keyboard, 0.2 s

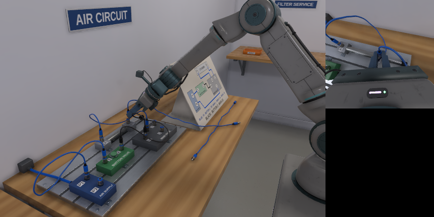R -129 428 909, -70 70 12, 16 -1 99, 11. Base. Camera 516, 0 41 91, 100 0 0

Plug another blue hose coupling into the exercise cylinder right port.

> r3 x10
